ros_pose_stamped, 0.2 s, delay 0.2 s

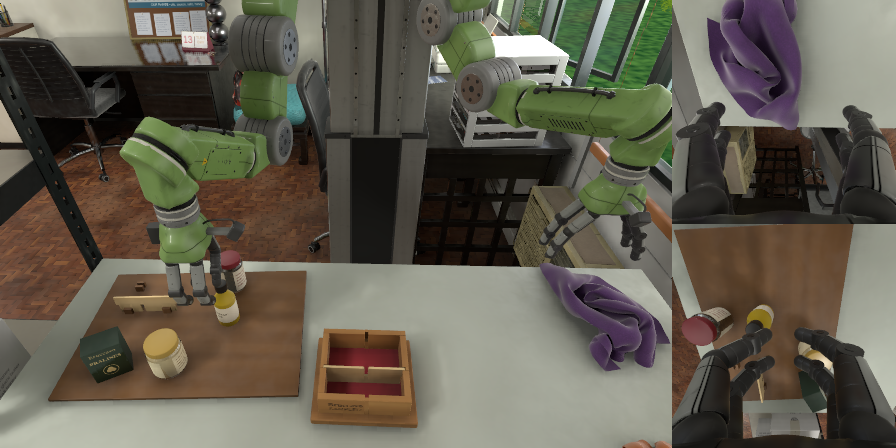R 502 -298 134, 1 0 -100, 100 5 1, 24, tips 19 -20 146, 18 20 147, -18 20 146, -18 -20 146. L 364 385 127, 0 0 -100, 0 -100 0, 126, tips 18 74 147, 18 -74 147, -18 -74 147, -18 74 147. Base. Camera 977 -35 645, -79 -6 -61, -6 100 -2
right_pose: {position: {x: 0.5025, y: -0.2981, z: 0.1343}, orientation: {x: 0.690, y: 0.724, z: 0.006, w: 0.003}}
right_gripper: {position: 0.0238}
right_thumb: {thumb_x: 0.0186, thumb_y: -0.0202, thumb_z: 0.1464}
right_index: {index_x: 0.0184, index_y: 0.0197, index_z: 0.1468}
right_middle: {middle_x: -0.0184, middle_y: 0.0195, middle_z: 0.1461}
right_ring: {ring_x: -0.0184, ring_y: -0.0195, ring_z: 0.1461}
left_pose: {position: {x: 0.3641, y: 0.3849, z: 0.1272}, orientation: {x: 1.000, y: -0.001, z: -0.001, w: 0.001}}
left_gripper: {position: 0.1261}
left_thumb: {thumb_x: 0.0184, thumb_y: 0.0740, thumb_z: 0.1466}
left_index: {index_x: 0.0184, index_y: -0.0741, index_z: 0.1465}
left_middle: {middle_x: -0.0184, middle_y: -0.0741, middle_z: 0.1465}
left_ring: {ring_x: -0.0184, ring_y: 0.0741, ring_z: 0.1465}
base: {forward: 0.0000, left: 0.0000, turn_left: 0.000}

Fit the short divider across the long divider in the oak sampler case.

right_pose: {position: {x: 0.4715, y: -0.3972, z: 0.1393}, orientation: {x: 0.689, y: 0.725, z: 0.005, w: 0.010}}
right_gripper: {position: 0.0240}
right_thumb: {thumb_x: 0.0186, thumb_y: -0.0196, thumb_z: 0.1464}
right_index: {index_x: 0.0184, index_y: 0.0198, index_z: 0.1467}
right_middle: {middle_x: -0.0184, middle_y: 0.0196, middle_z: 0.1461}
right_ring: {ring_x: -0.0184, ring_y: -0.0196, ring_z: 0.1461}
left_pose: {position: {x: 0.3638, y: 0.3840, z: 0.1276}, orientation: {x: 1.000, y: 0.000, z: -0.001, w: 0.001}}
base: {forward: -0.0001, left: -0.0002, turn_left: 0.000}
